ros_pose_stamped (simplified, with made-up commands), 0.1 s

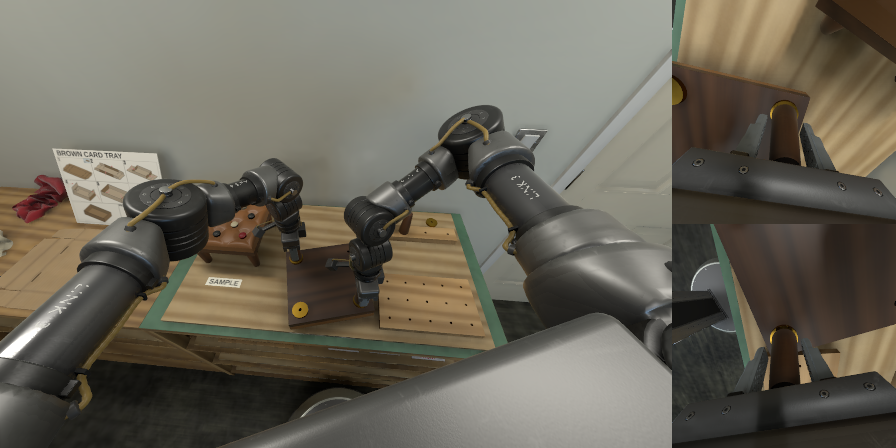R 382 -171 123, 0 0 -100, 98 -19 0, 47. L 580 -12 123, 0 0 -100, 99 -11 0, 47. Base. Head -16 49. Camera 125 -22 745, 63 -18 -75, -27 -96 0
right_pose: {position: {x: 0.3819, y: -0.1706, z: 0.1235}, orientation: {x: 0.772, y: 0.635, z: 0.001, w: 0.001}}
right_gripper: {position: 0.0470}
left_pose: {position: {x: 0.5799, y: -0.0118, z: 0.1232}, orientation: {x: 0.744, y: 0.668, z: 0.000, w: 0.001}}
left_gripper: {position: 0.0471}
base: {forward: 0.0000, left: 0.0000, turn_left: 0.000}
head: {pan: -0.277, tilt: 0.850}

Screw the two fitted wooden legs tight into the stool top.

right_pose: {position: {x: 0.3821, y: -0.1707, z: 0.1193}, orientation: {x: 0.564, y: 0.826, z: 0.001, w: 0.001}}
left_pose: {position: {x: 0.5801, y: -0.0119, z: 0.1190}, orientation: {x: 0.539, y: 0.843, z: 0.000, w: 0.001}}
base: {forward: 0.0001, left: 0.0000, turn_left: 0.000}
